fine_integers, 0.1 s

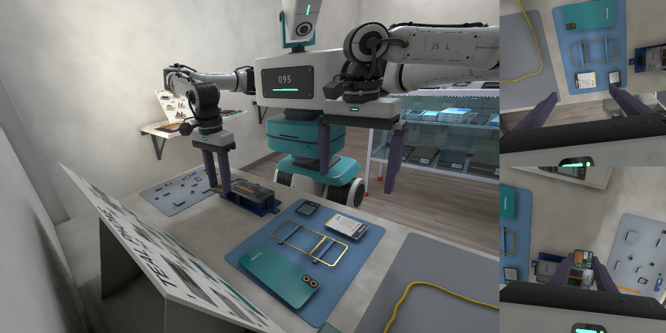R 441 -31 71, 0 -1 -100, 5 -100 1, 47. L 328 309 142, 0 0 -100, -2 -100 0, 128. Base. Camera 798 489 393, -63 -67 -40, -70 71 -10
44057,-3063,7050,31342,836,14,4688,32820,30883,14241,31407,-250,7,12800,0,0,0

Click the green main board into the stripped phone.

41247,1455,7332,31436,425,-43,3768,32806,30871,14200,31398,-250,6,12800,-3,2,2
